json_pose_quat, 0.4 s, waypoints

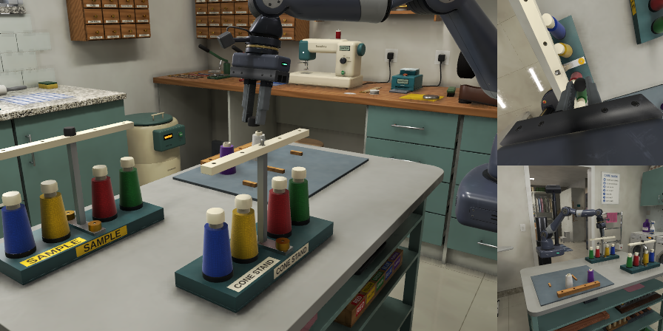R 491 477 1085, 2 20 -98, 100 -6 0, 23. Base. Camera -32 1207 1274, 56 -77 -31, -81 -59 -1
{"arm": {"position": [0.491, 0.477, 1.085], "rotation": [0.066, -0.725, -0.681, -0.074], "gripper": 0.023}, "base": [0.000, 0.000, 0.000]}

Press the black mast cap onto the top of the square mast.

{"arm": {"position": [0.450, 0.508, 1.093], "rotation": [0.069, -0.719, -0.687, -0.073], "gripper": 0.000}}
